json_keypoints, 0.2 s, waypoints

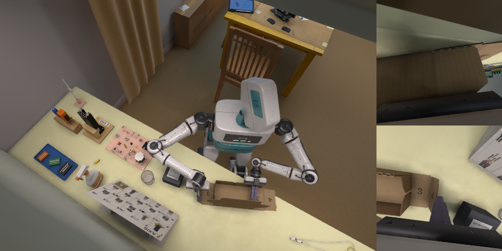R 395 -235 798, 0 -1 -100, -2 -100 1, 0. L 440 126 755, 90 -2 -43, 2 100 -1, 2. Base. Camera 699 -278 2233, -46 -3 -89, -8 100 1
{"right": {"points": [395.5, -233.7, 918.2, 395.5, -224.8, 798.1, 395.1, -244.8, 798.3]}, "left": {"points": [331.4, 128.7, 806.0, 440.1, 137.0, 754.8, 439.6, 114.9, 754.9]}, "base": [0.0, 0.0, 0.000]}

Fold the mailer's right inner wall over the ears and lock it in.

{"right": {"points": [395.2, -239.8, 913.6, 395.1, -228.0, 793.8, 394.7, -248.4, 793.5]}, "left": {"points": [332.4, 127.5, 799.2, 441.9, 135.0, 749.5, 441.4, 115.0, 749.5]}, "base": [-0.2, 0.0, 0.000]}
